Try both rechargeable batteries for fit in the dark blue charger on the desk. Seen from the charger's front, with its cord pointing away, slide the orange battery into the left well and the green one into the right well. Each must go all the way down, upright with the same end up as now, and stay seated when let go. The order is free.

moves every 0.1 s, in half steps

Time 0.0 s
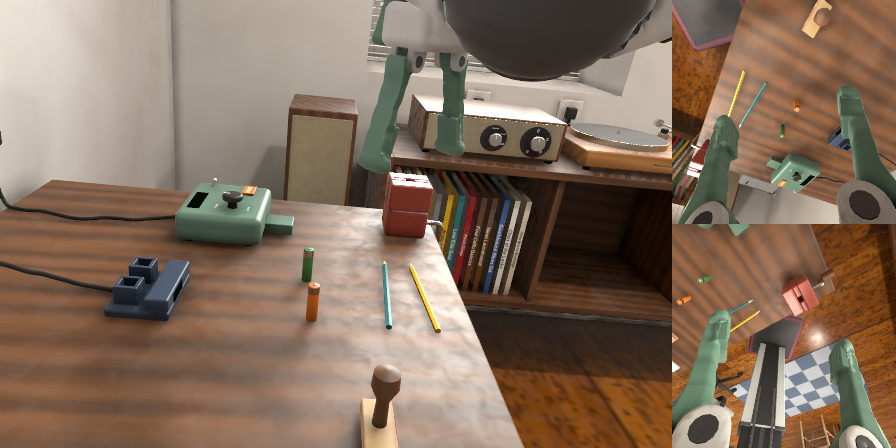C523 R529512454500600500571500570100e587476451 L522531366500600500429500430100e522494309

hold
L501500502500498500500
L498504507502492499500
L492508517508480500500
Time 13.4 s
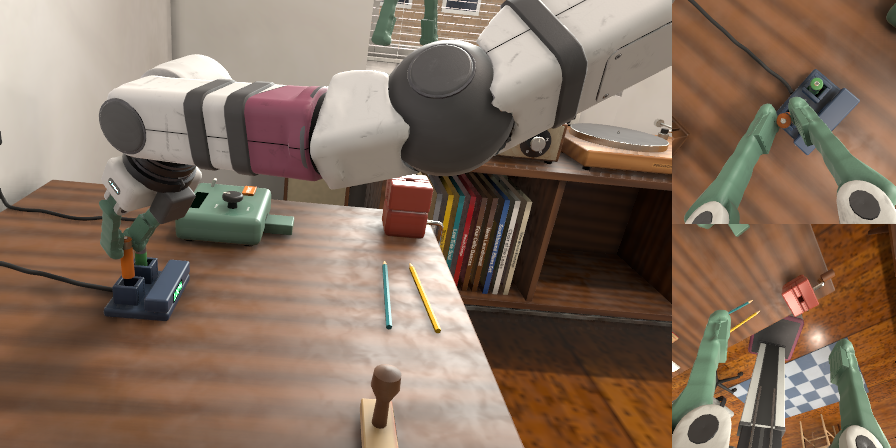C523 R529512454500600500571500570100e587476451 L447569384457585529558502581012e521514336

L501510502496500499500
L501512502
L502512499
L501510498
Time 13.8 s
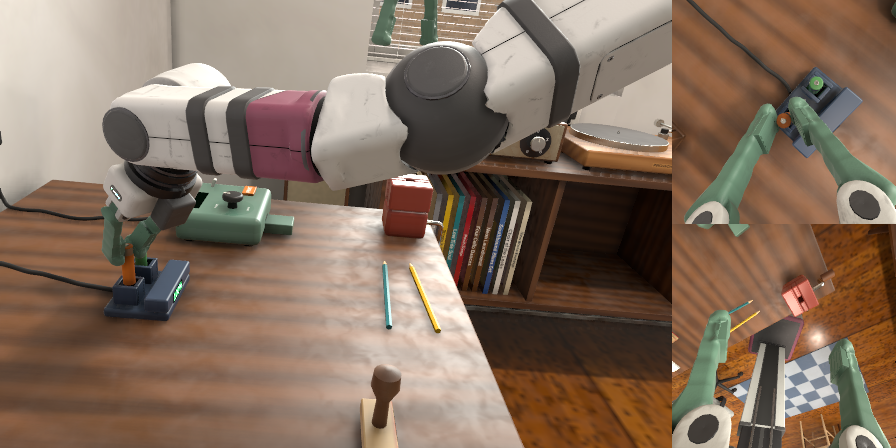C523 R529512454500600500571500570100e587476451 L447572384457586528558502581012e521514338

L499510498
L500510500
L501510502
L500510500
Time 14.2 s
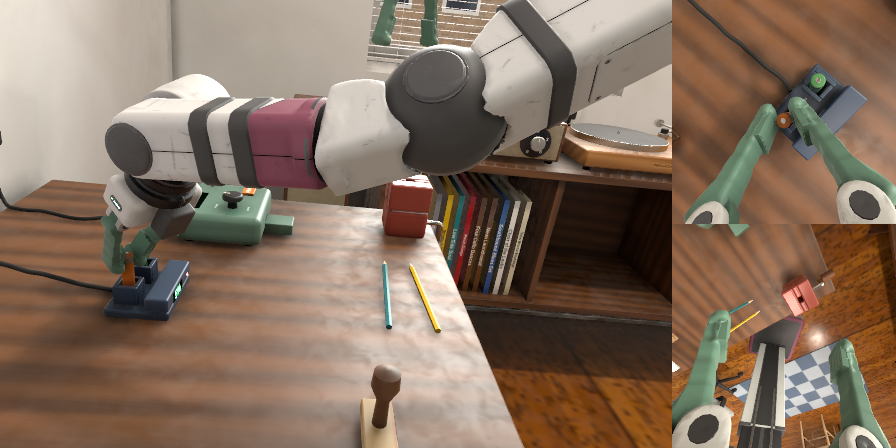C523 R529512454500600500571500570100e587476451 L447575384457586528558502581012e521515339

L500510500
L502510499
L502510499
L500510500
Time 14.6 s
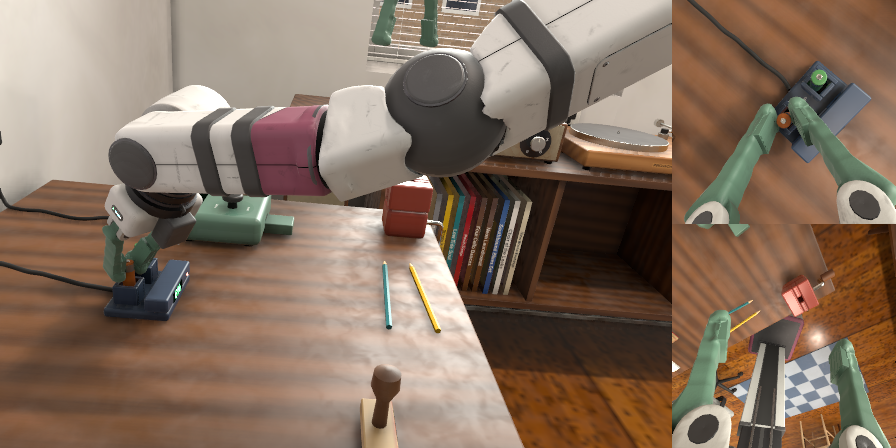C523 R529512454500600500571500570100e587476451 L447577384457586528558502581012e521515340

hold
hold
hold
L500504500500500500520
hold
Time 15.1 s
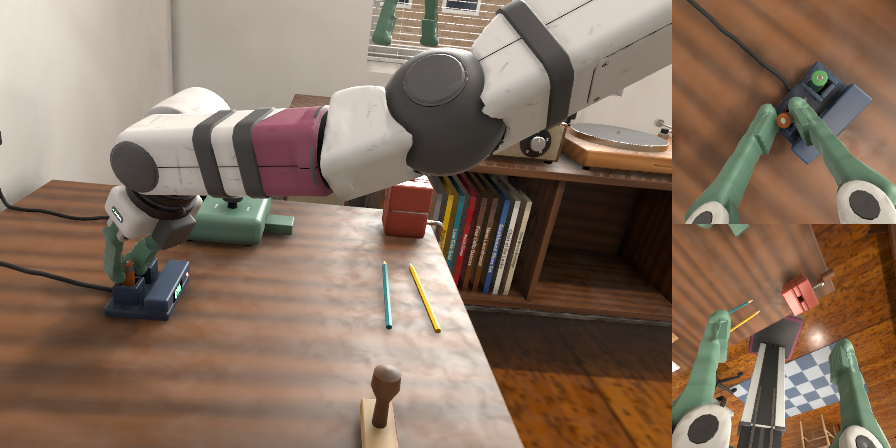C523 R529512454500600500571500570100e587476451 L447577384457586528558503581012e521515341

hold
hold
hold
hold
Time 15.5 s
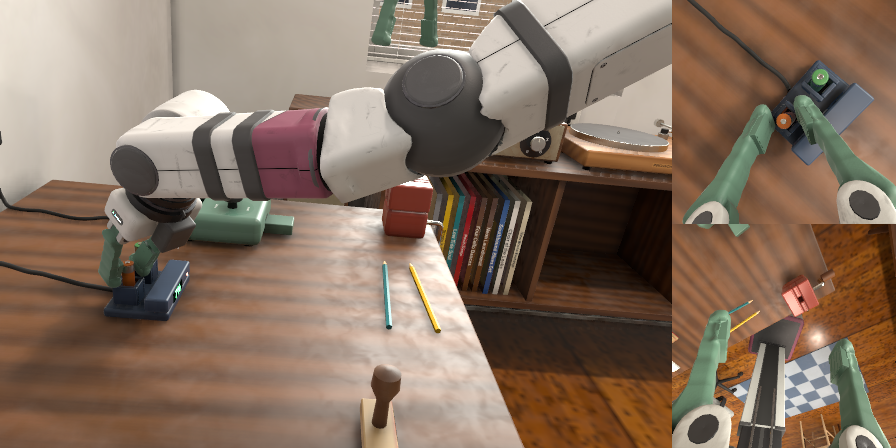C523 R529512454500600500571500570100e587476451 L447578384457586528558502581027e521515341

hold
hold
L502490499
L502476499
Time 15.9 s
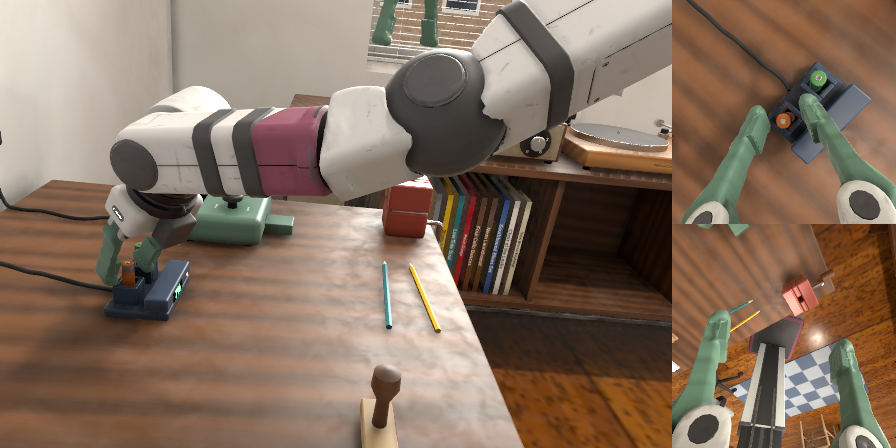C523 R529512454500600500571500570100e587476451 L447576384457586528558502581032e521515341

L507458494501500498540
L517438487501500498540
L529428478501500498540
L543432468503500497540
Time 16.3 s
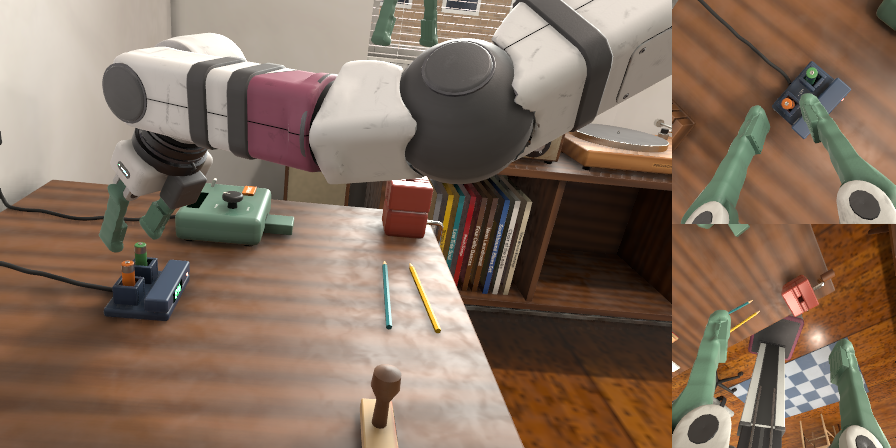C523 R529512454500600500571500570100e587476451 L451562381458586529558501582036e522513331

L547448467504500499540
L541470475501500498540
L527484485499500498540
L511494493499500498540
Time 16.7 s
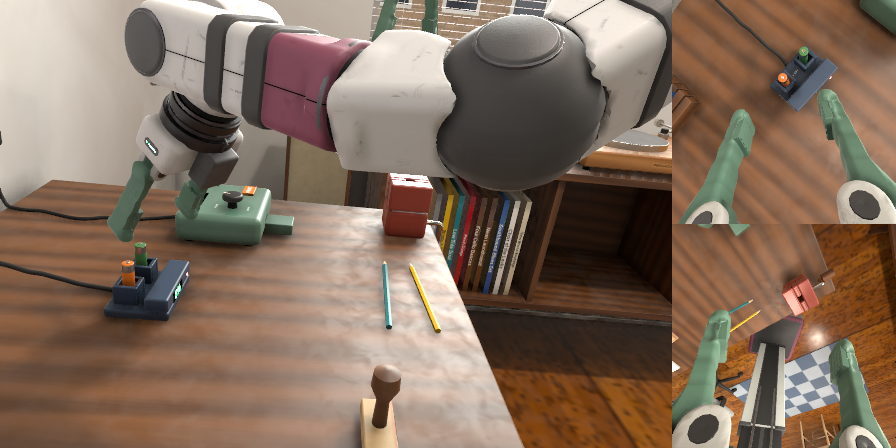C523 R529512453500600500571500570100e587476451 L459556376458586530558500582071e525509318

L502500499500502500534
L500500500500500500500
hold
hold
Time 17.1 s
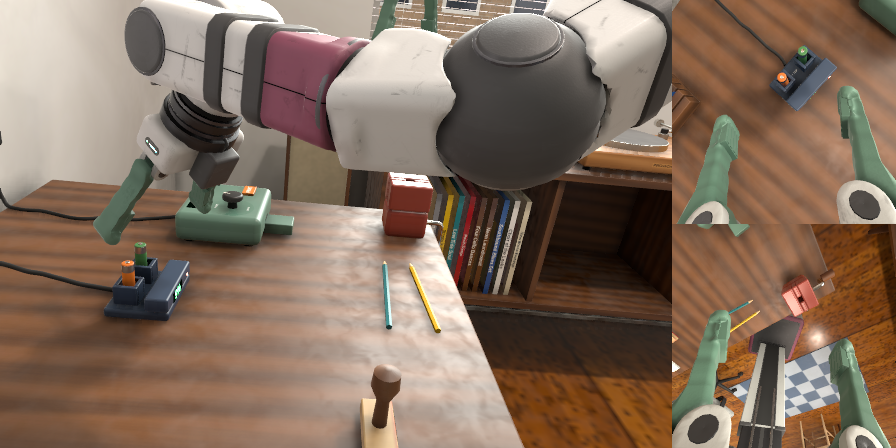C523 R529512454500600500571500570100e587476451 L459556376458586530558500582100e525509318

hold
hold
hold
hold
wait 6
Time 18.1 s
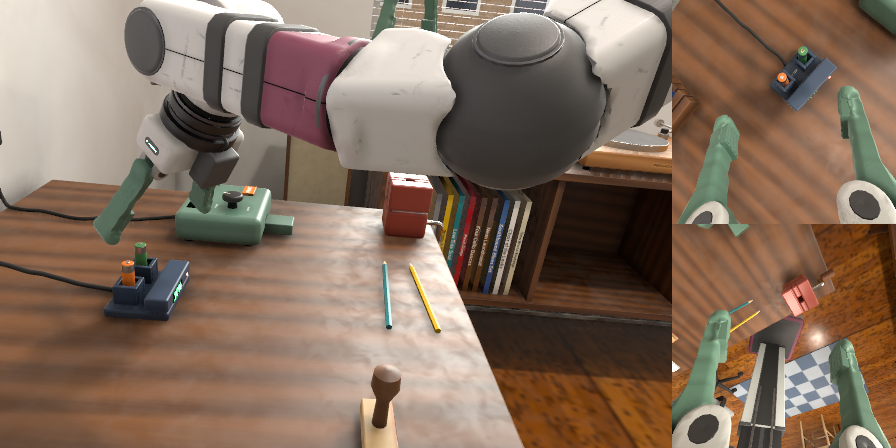C523 R529512454500600500571500570100e587476451 L459556376458586530558500582100e525509318

hold
hold
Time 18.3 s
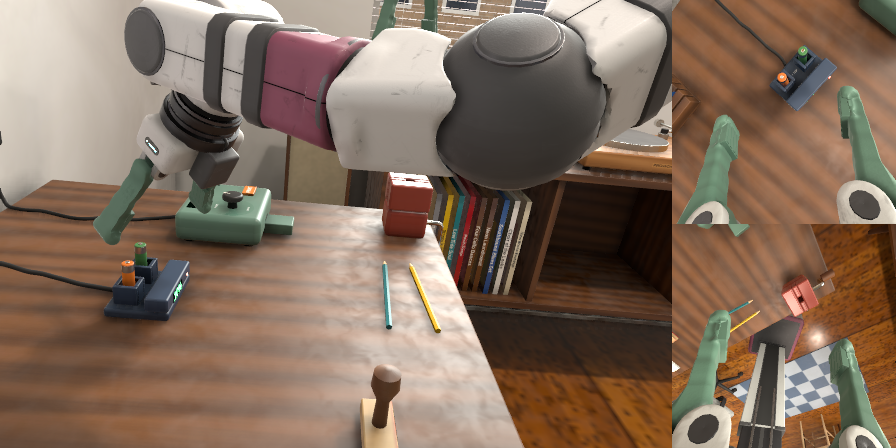C523 R529512454500600500571500570100e587476451 L459556376458586530558500582100e525509318

hold
L500500500
done
